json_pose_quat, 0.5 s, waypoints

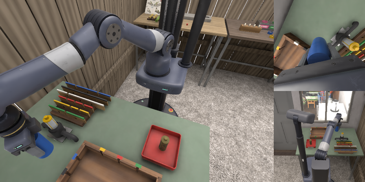R 682 -232 149, 0 0 -100, -55 -83 0, 56. Base. Camera 715 136 590, -64 -26 -72, -38 92 0
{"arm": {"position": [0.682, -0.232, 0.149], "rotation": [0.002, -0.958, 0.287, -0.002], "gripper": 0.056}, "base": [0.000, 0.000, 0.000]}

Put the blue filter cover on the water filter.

{"arm": {"position": [0.629, -0.277, 0.217], "rotation": [0.002, -0.943, 0.332, -0.003], "gripper": 0.046}}
